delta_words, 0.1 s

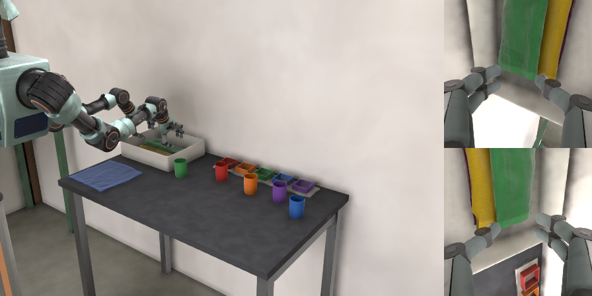R -215 743 1894, 25 84 48, 51 -54 67, 47, tips 0 -33 145, 12 32 146, -12 31 146. L -360 742 2005, 40 84 37, -51 54 -67, 46, tips 0 32 146, 12 -31 146, -12 -31 146. Base. Camera 844, 0 38 92, 100 1 0

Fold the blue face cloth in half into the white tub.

R left 4 up 13 near 8 tipnear 6 tipleft 4 close 1t500500500i500500500m500500500 L left 5 up 12 near 8 tipnear 6 tipleft 5t500500500i500501500m500500500 B500500500
